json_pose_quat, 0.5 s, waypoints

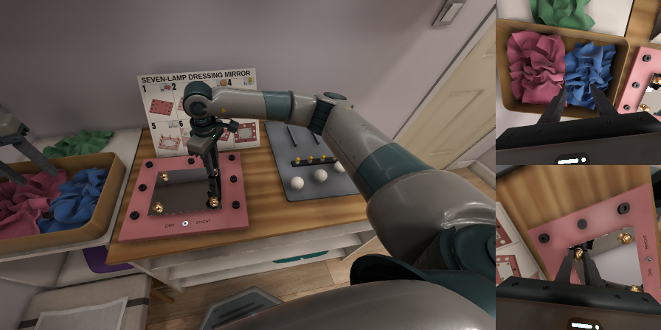R 564 -48 59, 0 0 -100, -76 65 0, 24. L 611 413 156, 0 0 -100, 12 -99 0, 60. Base. Head -19 49. Camera 129 -24 565, 62 -21 -76, -33 -95 0
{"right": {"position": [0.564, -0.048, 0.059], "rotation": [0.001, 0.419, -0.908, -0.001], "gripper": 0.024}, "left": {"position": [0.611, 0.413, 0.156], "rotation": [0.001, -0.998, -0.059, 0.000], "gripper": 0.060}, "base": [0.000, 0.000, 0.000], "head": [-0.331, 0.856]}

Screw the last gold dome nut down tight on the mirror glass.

{"right": {"position": [0.565, -0.048, 0.057], "rotation": [0.001, -0.153, -0.988, 0.000], "gripper": 0.000}, "left": {"position": [0.611, 0.413, 0.155]}}
